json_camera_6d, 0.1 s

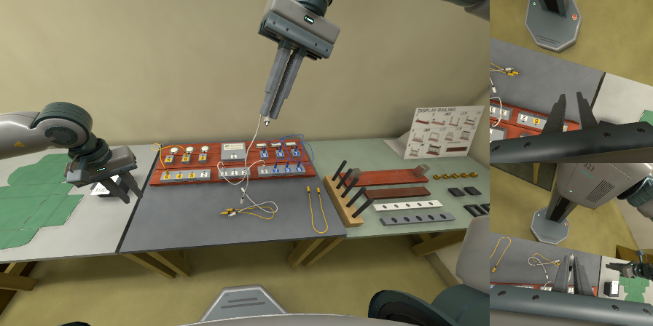R 52 -108 340, -30 87 38, -93 -18 -32, 10. L -349 103 507, 0 68 73, -87 36 -33, 26. Base. Camera 681, 0 -69 -73
{"right": {"position": [0.052, -0.108, 0.340], "rotation": [0.214, 0.452, -0.866, -0.929, -0.179, -0.323], "gripper": 0.010}, "left": {"position": [-0.349, 0.103, 0.507], "rotation": [0.489, 0.637, -0.596, -0.872, 0.356, -0.335], "gripper": 0.026}, "base": [0.000, 0.000, 0.000]}

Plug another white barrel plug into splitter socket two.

{"right": {"position": [0.051, -0.118, 0.324], "rotation": [0.187, 0.451, -0.873, -0.923, -0.222, -0.313], "gripper": 0.000}, "left": {"position": [-0.349, 0.103, 0.507], "rotation": [0.489, 0.637, -0.597, -0.872, 0.356, -0.335], "gripper": 0.026}, "base": [0.000, 0.000, 0.000]}
